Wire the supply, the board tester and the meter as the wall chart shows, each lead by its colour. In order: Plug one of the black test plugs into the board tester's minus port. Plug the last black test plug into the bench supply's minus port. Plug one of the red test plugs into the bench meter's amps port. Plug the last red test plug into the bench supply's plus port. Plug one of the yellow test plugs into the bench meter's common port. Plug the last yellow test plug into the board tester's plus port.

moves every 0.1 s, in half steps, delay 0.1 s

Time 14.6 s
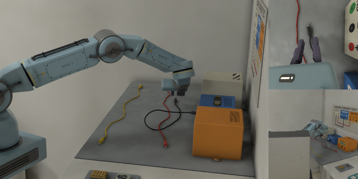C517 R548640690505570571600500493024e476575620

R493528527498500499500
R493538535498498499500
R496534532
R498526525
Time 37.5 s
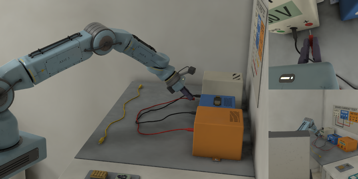C517 R559642681570571492480509402010e467572636

hold
hold
R503498499
R506498500
R511500499
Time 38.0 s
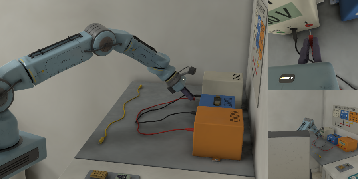C517 R560642681570571492480509402010e468573636

R511500499
R511500497
R509500497
R509500497
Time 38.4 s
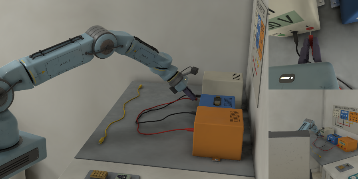C517 R562642681570571492480509402010e469575636

R509498499
R511500499
R513498498
R511498497
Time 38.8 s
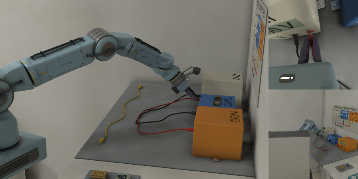C517 R564642681570571492480508402010e469577636

R511498497
R514498496
R516500495
R516500495
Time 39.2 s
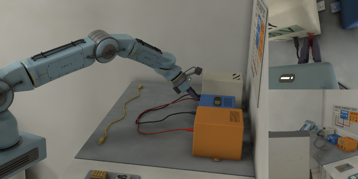C517 R565642680569572492480508402010e470579635

R516500495
R514498494
R511498497
R507498498
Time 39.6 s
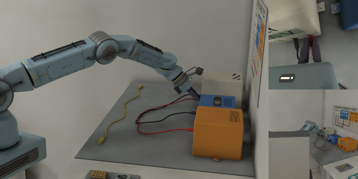C517 R566642680569572492480508402010e471580635

R502498501
R497498501
R497498501
hold
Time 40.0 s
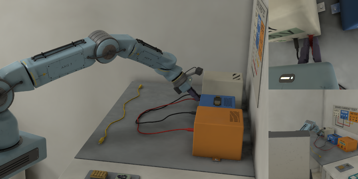C517 R566642680570571492480509402010e470579635

hold
R497498501500500500514
hold
hold
hold
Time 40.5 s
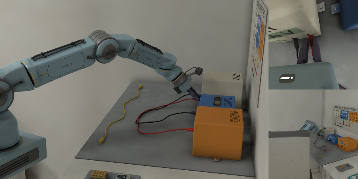C517 R566642680570571492480509402017e470579635

R491490501500502500500
R473468500500508500500
R449448490500518500500
R424442469499532502500
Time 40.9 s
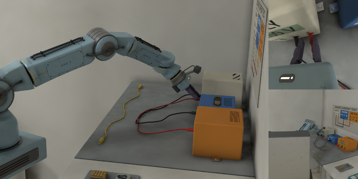C517 R563639680570571490477508403024e469575636

R409454450500540506500
R404470431501544509500e461418485
R404488419503546511500
R406498413503546511500
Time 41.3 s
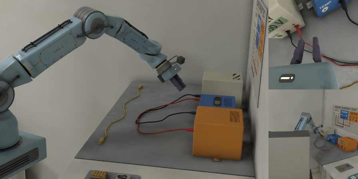C517 R545629671562573473452508412024e459556635

R407500416503546511500
R407502416505546510500
R410504414504546508500
R410504414500546506500e476458469
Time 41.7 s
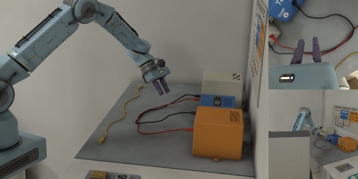C517 R525629652545579458426506433024e452542629

R409502416497544503500e478462472
R409502416494546500500
R407502416491548501500
R409502416489546501500
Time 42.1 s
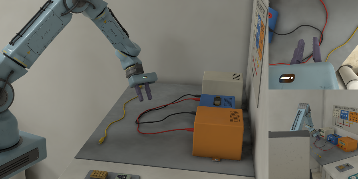C517 R506629634527579445408504461024e446533624

R410502414487546500500
R409506416489546503500
R413512417489544503500
R420522422491542503500
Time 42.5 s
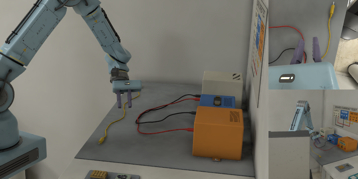C517 R486630616506574433400502494024e442528620

R435534433494538504500
R460546454497528503500e534520486
R483544476499516502500e533524494
R493526489
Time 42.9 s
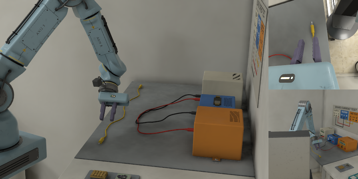C517 R473637602486571431402501520024e445529617

hold
hold
hold
R500514487
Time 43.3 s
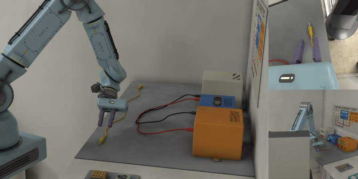C517 R472640601484571431403500523024e447531617

R498530474
R496538465500498500500
R496534467
R495526475
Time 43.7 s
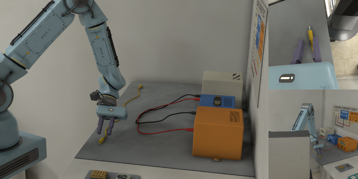C517 R471646595484571431403500522024e451534617

R497516484
R498508493
hold
hold
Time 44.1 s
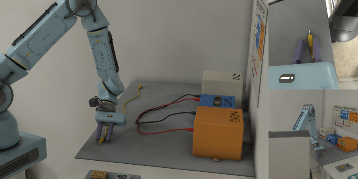C517 R471649592484571431403500522024e453536616

R500500500500500500476
hold
hold
hold
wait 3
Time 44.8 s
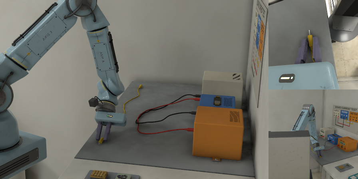C517 R471649592484571431403500522012e453536616

hold
hold
hold
R504472499499490502500
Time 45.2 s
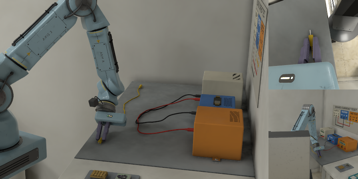C517 R471649592484571431403500522010e453536616

R511444499499480502500
R528434498501466504500
R554444496500452506500
R573462496500446506500
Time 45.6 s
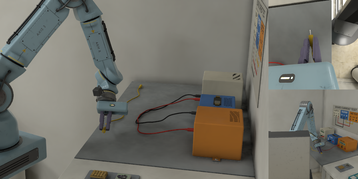C517 R475638592496571429400497502010e446529614

R583480495498446506500
R590492495498446506500
R594496496499444504500
R592496496499444504500e514504482
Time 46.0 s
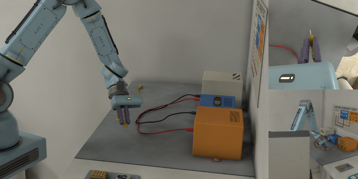C517 R494634591522570432408493462010e444527613

R592494496498444506500
R592494494496444505500
R592496496497444503500
R592504496497444503500
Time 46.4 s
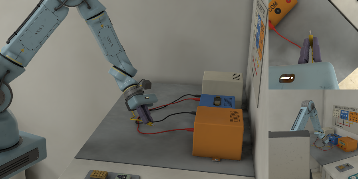C517 R514633590545570445431488428010e447528609

R590512493497446503500
R586524494497446503500
R578534492496450501500
R559540492497462501500
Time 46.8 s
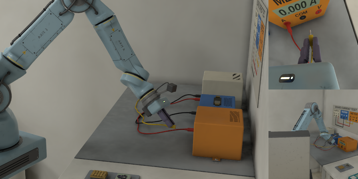C517 R533636589562570464465484408010e453532604

R542536494499476502500
R522522497500488500500
hold
hold
